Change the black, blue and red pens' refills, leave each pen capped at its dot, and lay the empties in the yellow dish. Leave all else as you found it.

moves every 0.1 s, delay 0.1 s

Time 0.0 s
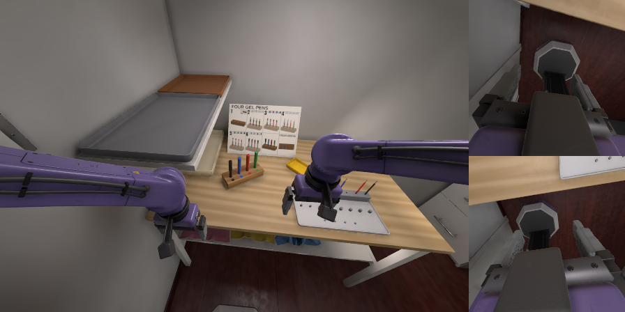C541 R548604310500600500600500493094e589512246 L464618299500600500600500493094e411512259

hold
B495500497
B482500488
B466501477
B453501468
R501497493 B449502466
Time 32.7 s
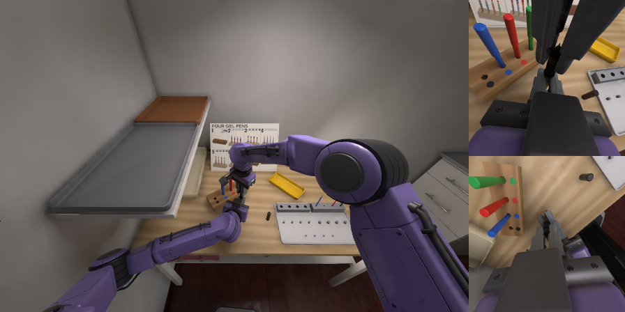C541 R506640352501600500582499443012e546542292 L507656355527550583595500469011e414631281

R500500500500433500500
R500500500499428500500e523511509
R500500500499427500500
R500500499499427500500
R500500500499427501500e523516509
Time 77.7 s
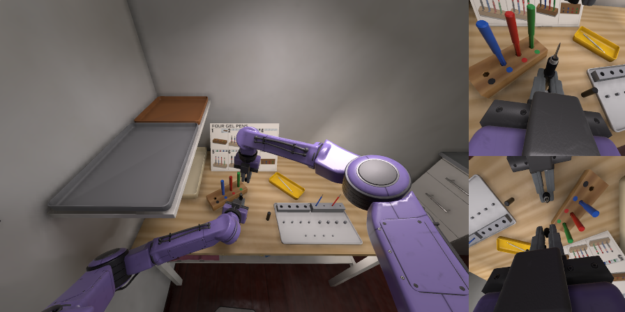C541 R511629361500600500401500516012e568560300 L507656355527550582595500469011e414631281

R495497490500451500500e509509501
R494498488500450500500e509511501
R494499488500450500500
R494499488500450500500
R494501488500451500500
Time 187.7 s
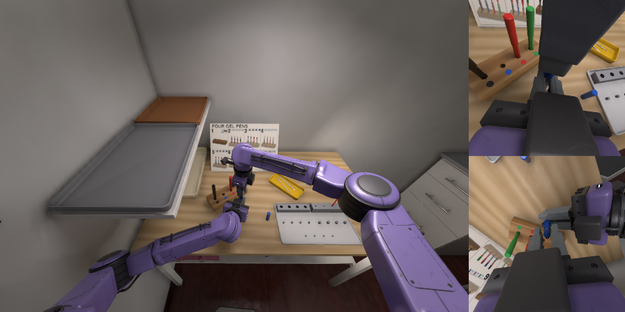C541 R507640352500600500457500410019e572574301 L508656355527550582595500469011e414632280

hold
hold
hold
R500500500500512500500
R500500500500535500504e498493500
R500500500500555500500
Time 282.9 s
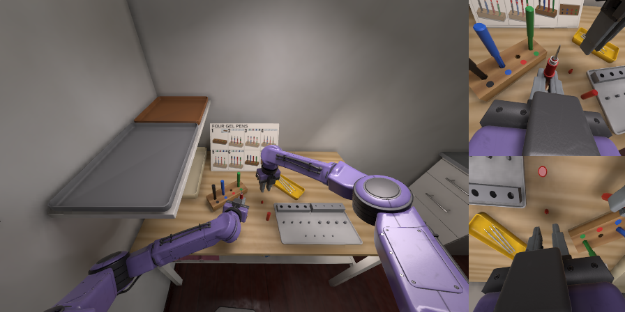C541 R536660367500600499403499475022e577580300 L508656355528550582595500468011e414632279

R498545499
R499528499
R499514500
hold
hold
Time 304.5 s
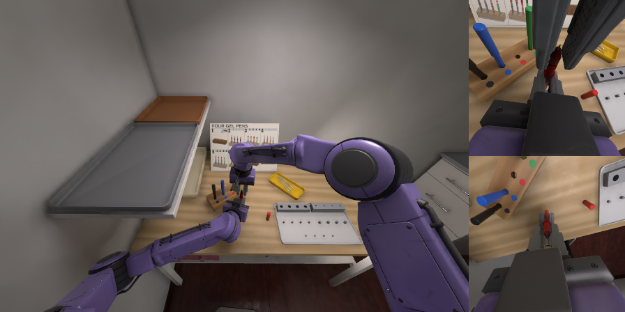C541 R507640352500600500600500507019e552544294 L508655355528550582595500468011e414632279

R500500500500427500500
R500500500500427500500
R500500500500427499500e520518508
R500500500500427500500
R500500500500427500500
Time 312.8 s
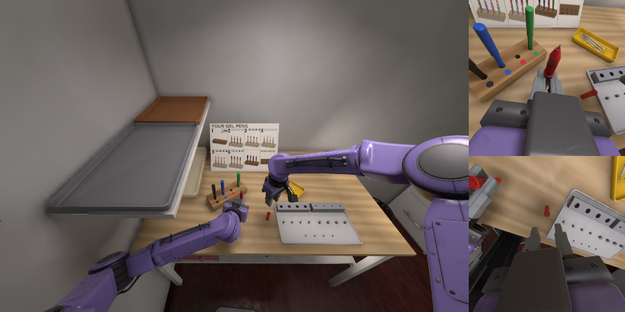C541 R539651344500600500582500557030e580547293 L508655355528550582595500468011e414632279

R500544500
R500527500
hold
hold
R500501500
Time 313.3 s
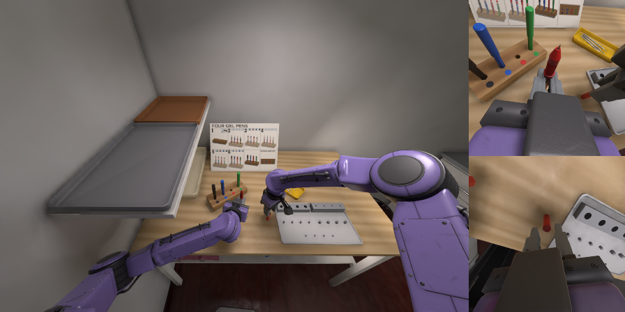C541 R539666344500600500582500557030e578554296 L508655355528550582595500468011e414632279

hold
hold
R500504500
R500508499
R500513499
R500515500
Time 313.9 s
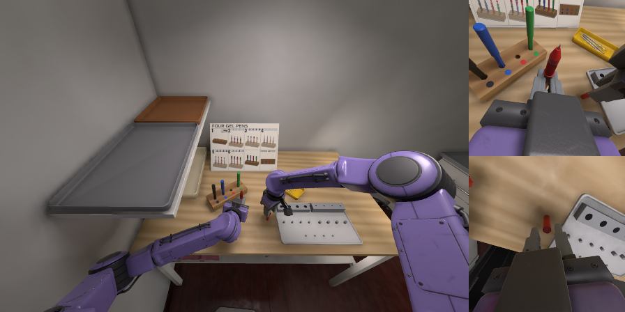C541 R539667344500600500582500557030e577555297 L508655355528550582595500468011e414632279

R500515500
R500513500
R500508500
R500504500500500500470
hold
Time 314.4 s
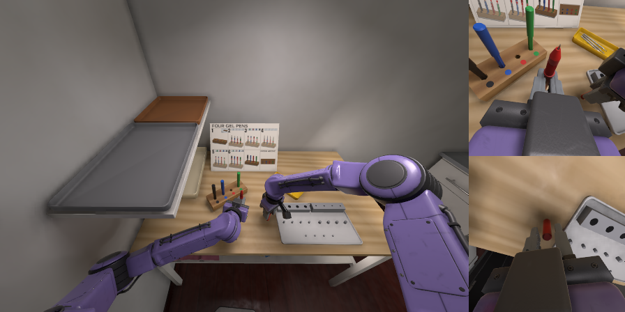C541 R539673344500600500582500557028e576558298 L508655355528550582595500468011e414632279

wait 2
R500499500
R500492500
R500481500
R500462500e511477490
R500445500e514468485
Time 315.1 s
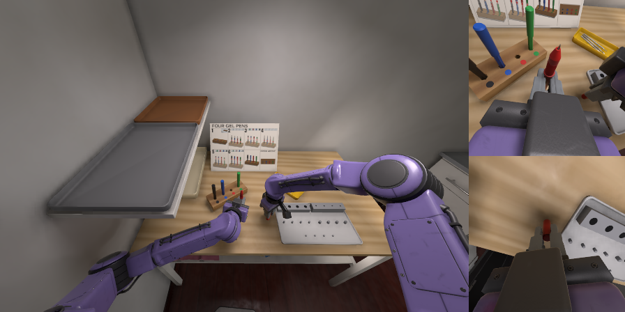C541 R539669344500600500582500557016e577555297 L508655355528550582595500468011e414632279

R500432499e515462480
R500425499500500500500e514460477
R499422500
R496422501499499500500
R487429503499494500500
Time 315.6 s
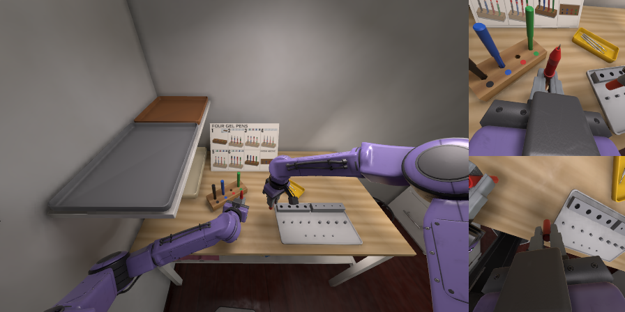C541 R539641344500600501582500557016e583539288 L508656355528550582595500468011e414632279

R475438506499487500500
R460455509500474500500e483497504
R448471512500462500500e476509514
R440485514500455500500e468520522
R438494515500454500500
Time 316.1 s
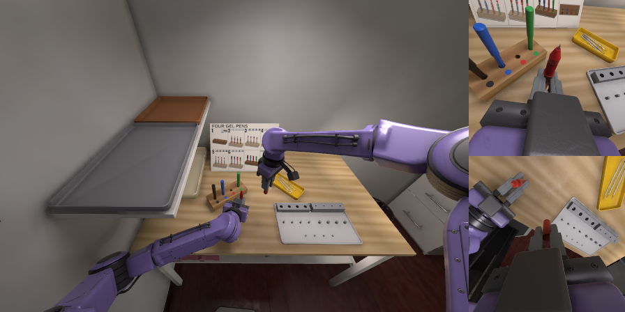C541 R526620348500600500561500579016e576537289 L508655355528550582595500468011e414632279

R446501513500461500500
R459505510501470500500
R475511506501482501500
R487514503501491501500
R495512501
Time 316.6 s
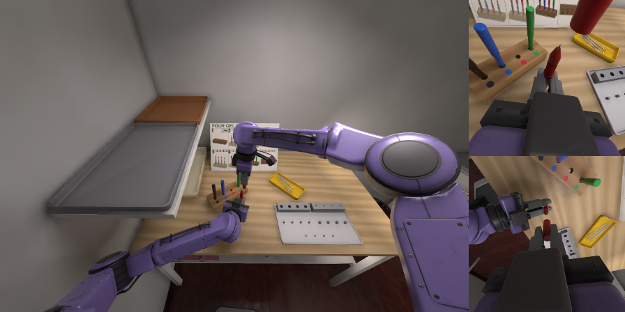C541 R508621352500600500520500598016e565545295 L508655355528550582595500468011e415632279

R499507501
hold
hold
hold
R500506499
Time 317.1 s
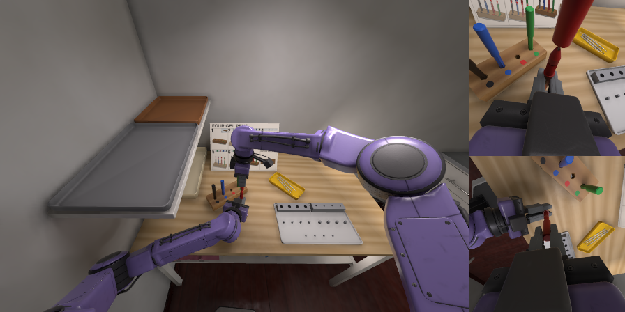C541 R507624352500600500518500598016e564546295 L508655355528550582595500468011e414632279

R499511499
R499518499
R499519499500501500500
R500516499500508500500
R500511500500518500500e497502501
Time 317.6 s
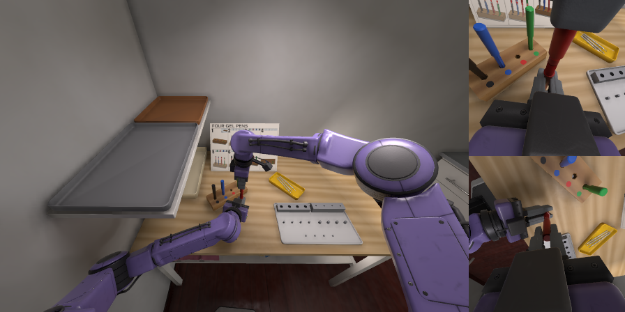C541 R506629352500600500519500598016e564548296 L508655355528550582595500468011e414632279

R500506500500531500500e494498500
R500504500500540500500
R500503500500545500500
R500503500500544500500
R500502500500536500500
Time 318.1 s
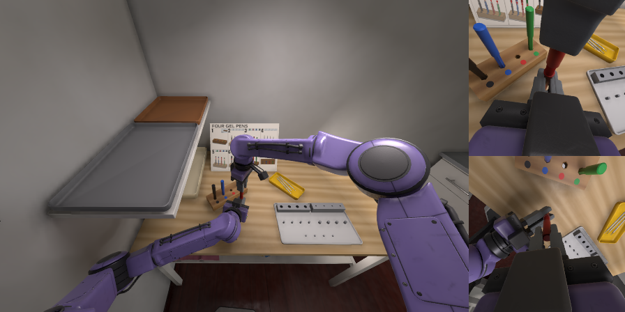C541 R506632352500600500562500578016e560545295 L508656355528550582595500468011e414632279

R500502500500526500500
hold
hold
R500500500500502500500
hold
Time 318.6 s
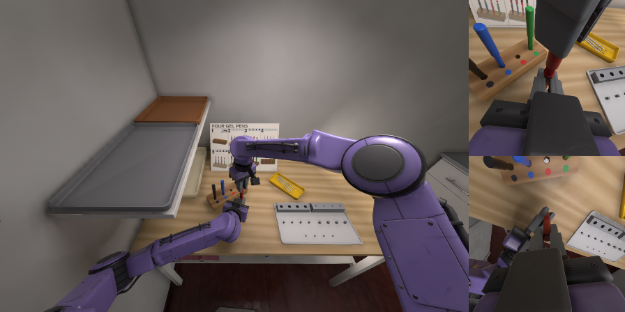C541 R506633352500600500582500557016e558544294 L508656355528550582595500468011e414632279

hold
hold
R500505499
R501511499
R501515499
R500516500
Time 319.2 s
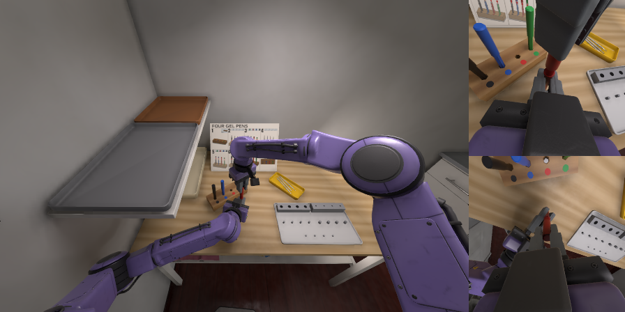C541 R507635352500600500582500557016e557545295 L508656355528550582595500468011e414632279

R500515500
R500513500
Re502507503
hold
R501502499
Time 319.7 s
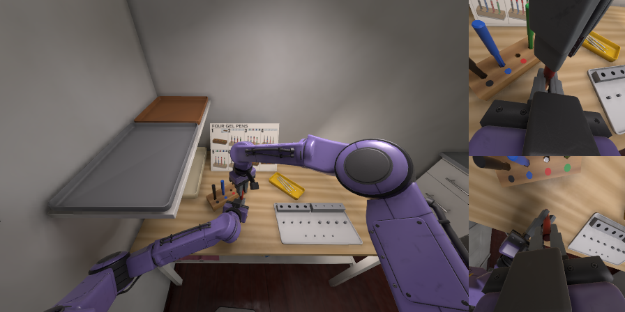C541 R506639352500600500582500557016e557547296 L508656355527550582595500468011e414632279

R501499499
R500496499
R500495499
hold
hold
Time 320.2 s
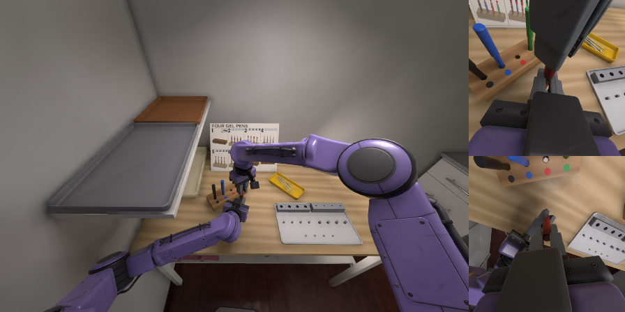C541 R507637352500600500582500557016e558546296 L508655355528549583595500468011e414632279

hold
R500500499
R500501499499500500514
hold
R500501500
hold
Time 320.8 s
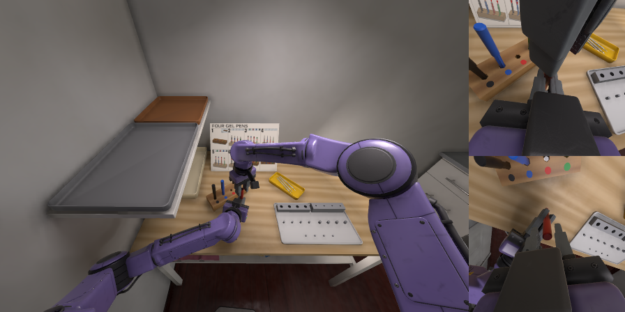C541 R507638352500600499582500557030e558547296 L508655355528550582595500468011e414632279

R500499500
R500492500
R500483500 L500500500
R500470501 L499500503500496500500
R500462500 L497500507500490500500
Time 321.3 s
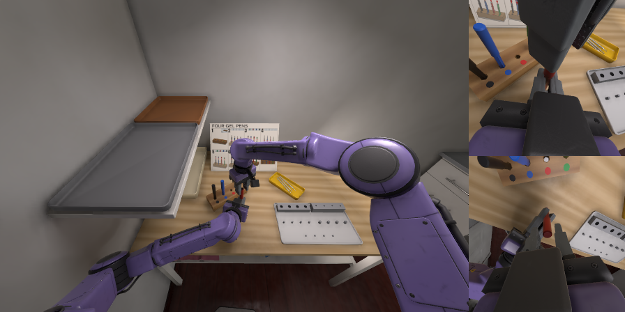C541 R507633352500600499582500557030e558545295 L507655355527550583595500469011e414632279

R501461500 L494500514500479500500
R501468501500500500540 L491500520500469500500e543504511
R503477504500500500540 L489499525500460500500e557501515
R504483510500500500540 L488499527500455501500e567495518
R506484518500500500524 L488499526500455500500e570487520
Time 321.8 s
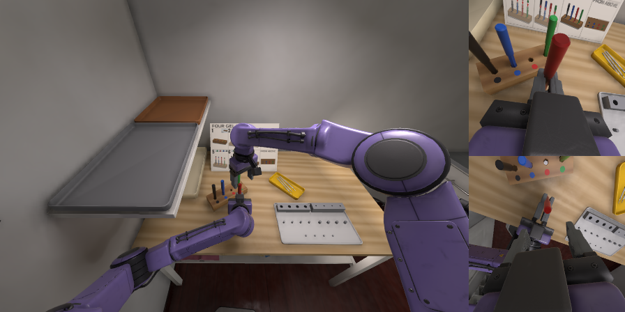C541 R507621353500600500582500557087e559540292 L504656364491550586599500511011e431633284

R508482523 L489499522500458500500e567481518
R508482523 L492498516500466500500e554480514
R506485518 L494498510500476500500
R503491510 L497498505500486500500
hold
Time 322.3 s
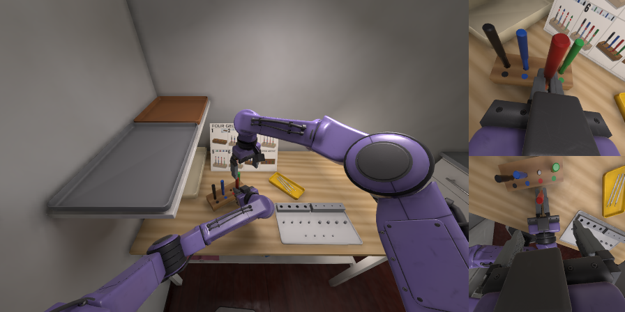C541 R510614361500600500582500557094e557543294 L500655370454550573585500553011e452626289

hold
hold
hold
L496501506
L492501513
R500500500 L485501522
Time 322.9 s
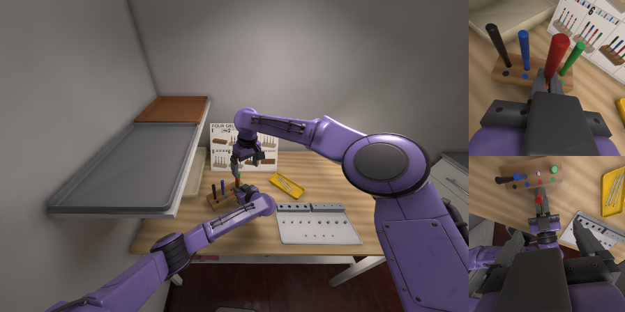C541 R510614361500600500582500557094e557543294 L500656371452550572584500555011e453625290

L483501527500501500500
L482502526
L485502522
L490503514
L495505507
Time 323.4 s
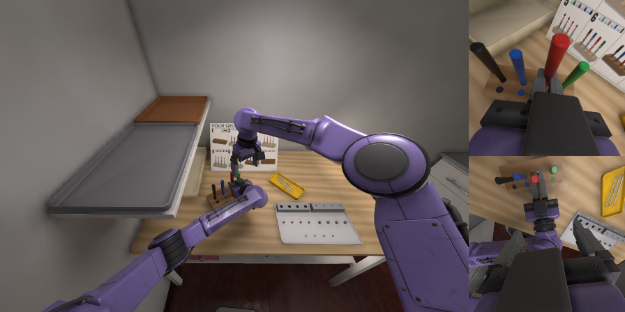C541 R510614361500600500582500557094e557543294 L493656381453550573584500554011e451623292

L499507502e503503496
L500508500
L500509500
L500508500
hold
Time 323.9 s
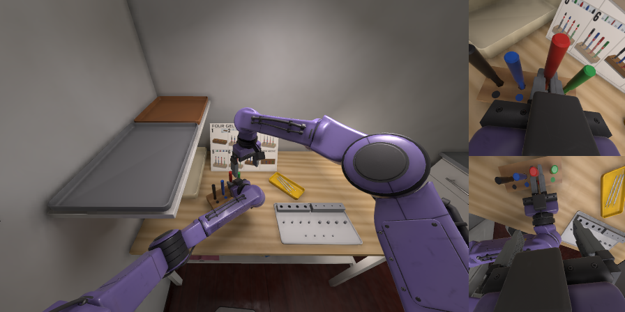C541 R510614362500600500582500557094e557543294 L493659382453550573584500554011e452624291

L500504500
hold
hold
hold
L500506500
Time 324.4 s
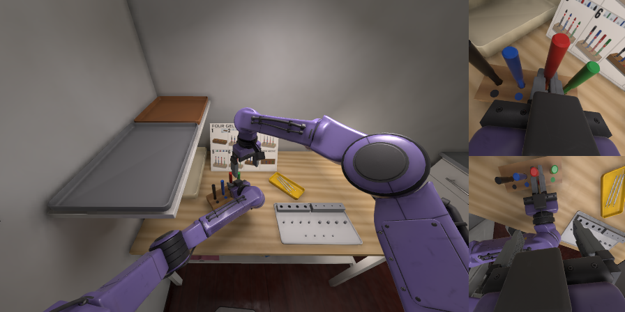C541 R510614361500600500582500557094e557543294 L493661382453550573584500554011e452624291

L500513500
L500518500
L500519500
L500514500
hold
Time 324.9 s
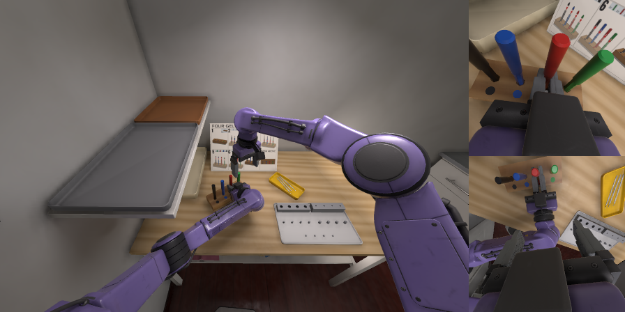C541 R510614362500600500582500557094e557543294 L493667382453550573584500554011e454625290

hold
hold
L500501500500500500515
hold
hold
hold
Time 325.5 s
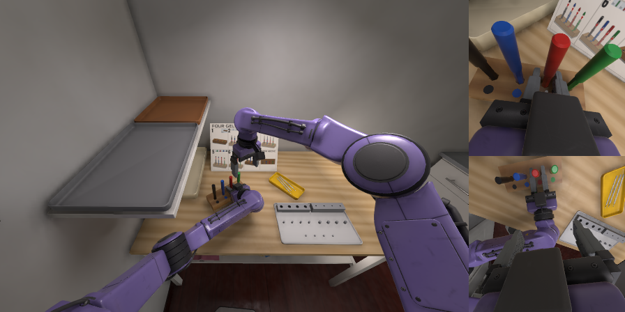C541 R510614361500600500582500557094e557543294 L493667382453550573584500554026e454625290

L501499499
L504499494
L508498488
L513497479e501507493
L518495472
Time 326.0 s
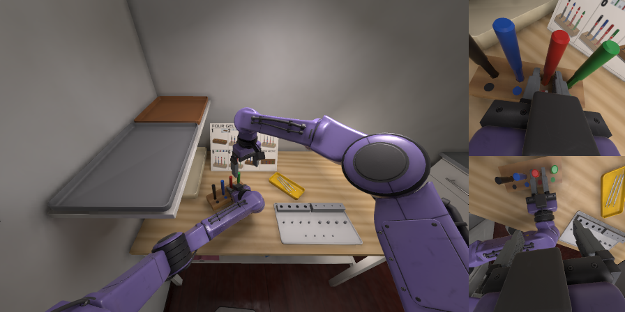C541 R510614361500600500582500557094e557543294 L494667380453550573584500554026e454626289

L521490467
L522483466500499500540
L519472471500499500540
L514464479500499500540e499496504
L507464488500500500532
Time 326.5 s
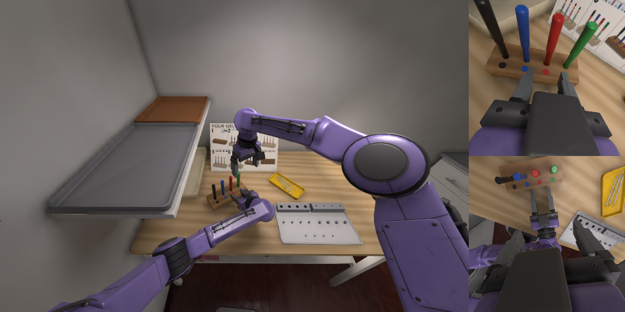C541 R510614362500600500582500557094e557543294 L502661367453550573584500554066e454627288

L503471495
L500482499
hold
hold
hold
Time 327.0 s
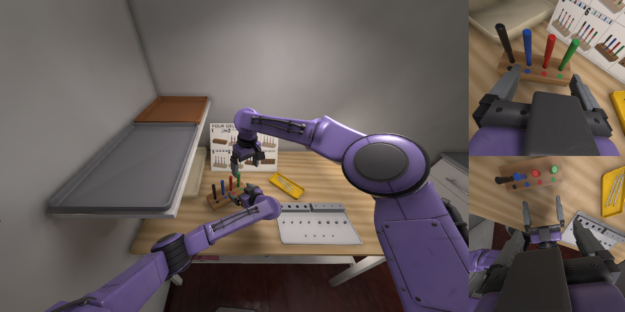C541 R510614361500600500582500557094e557543294 L504651365453550573584500554094e453625290

hold
hold
hold
hold
hold
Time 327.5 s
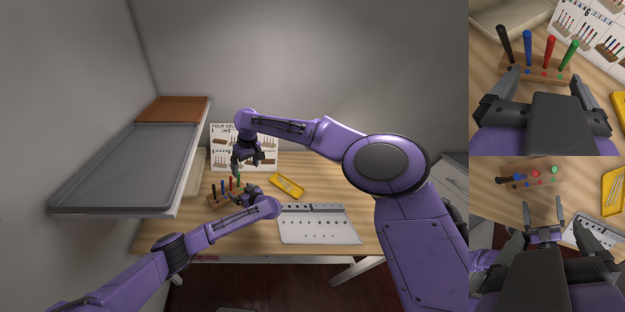C541 R510614361500600500582500557094e557543294 L504651365453550573584500554094e453625290

hold
hold
hold
hold
hold
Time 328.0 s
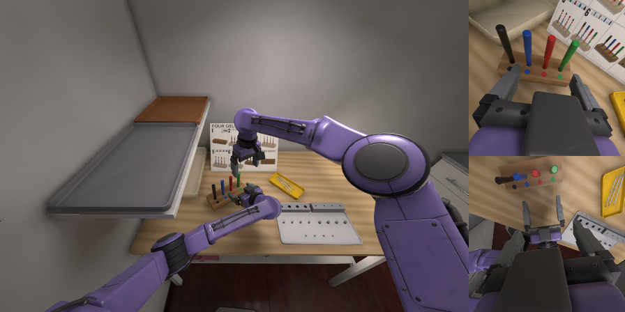C541 R510614361500600500582500557094e557543294 L504651365453550573584500554094e453625290

done
